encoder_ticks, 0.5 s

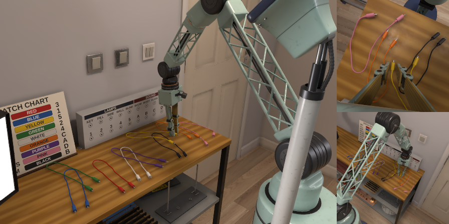R joints 8 40 106 -4 41 161, 737 -110 26, -12 -3 -99, -25 97 0, 25. Torso joints 31. Camera -284 1011 849, 62 -66 -43, -71 -70 4
2134,2506,3250,2004,2515,3877,25,31

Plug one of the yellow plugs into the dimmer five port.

2134,2506,3252,2003,2511,3877,0,30
